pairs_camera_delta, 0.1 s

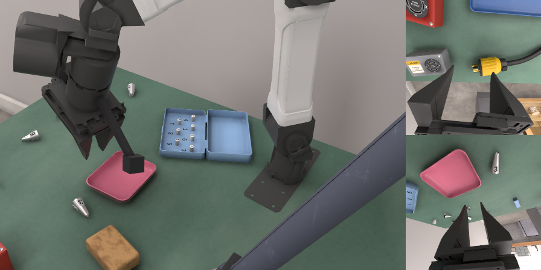R -173 22 649, -36 50 79, -69 42 -59, 28. L -448 135 412, -11 79 61, -58 44 -68, 75. Camera 1314, 8 -77 -63

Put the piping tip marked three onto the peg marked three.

R: position x=-10 y=+35 z=-23 rotation rx=+2.3 ry=+0.0 rz=+3.2
